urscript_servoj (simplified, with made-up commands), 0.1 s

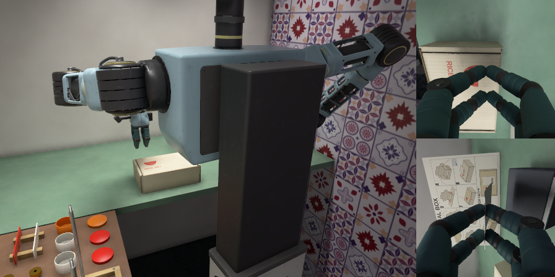R joints 48 120 -108 135 -64 -35 -35, 344 -453 195, 88 -10 -46, -45 5 -89, 0, tips 18 -6 130, 19 5 129, -19 4 131, -19 -7 131. L joints 81 20 -95 76 83 -80 -130, 524 70 152, 0 0 -100, 99 -11 0, 0, tips 19 7 130, 19 -6 130, -19 -5 130, -19 8 130. Torso joints 786. Base. Camera -526 389 607, 80 -47 -37, -50 -86 1
right: servoj([0.8401, 2.0993, -1.8841, 2.3565, -1.1106, -0.6051, -0.6177])
right: rq_move(255)
right: set_thumb([0.018, -0.006, 0.130])
right: set_index([0.019, 0.005, 0.129])
right: set_middle([-0.019, 0.004, 0.131])
right: set_ring([-0.019, -0.007, 0.131])
left: servoj([1.4091, 0.3513, -1.6587, 1.3188, 1.4553, -1.3923, -2.2719])
left: rq_move(255)
left: set_thumb([0.019, 0.007, 0.130])
left: set_index([0.019, -0.006, 0.130])
left: set_middle([-0.019, -0.005, 0.130])
left: set_ring([-0.019, 0.008, 0.130])
set_torso([0.786])
set_base([0.000, 0.000, 0.0000])

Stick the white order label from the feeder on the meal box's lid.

right: servoj([0.8244, 1.9190, -1.8703, 2.3682, -0.9118, -0.7399, -0.8197])
right: set_thumb([0.018, 0.003, 0.126])
right: set_index([0.019, -0.007, 0.123])
right: set_middle([-0.019, -0.010, 0.123])
right: set_ring([-0.019, 0.008, 0.123])
left: servoj([1.4085, 0.3470, -1.6587, 1.3113, 1.4559, -1.3924, -2.2749])
left: set_thumb([0.019, 0.005, 0.129])
left: set_index([0.019, -0.003, 0.129])
left: set_middle([-0.019, -0.002, 0.129])
left: set_ring([-0.019, 0.005, 0.129])
set_base([0.000, 0.000, -0.0003])
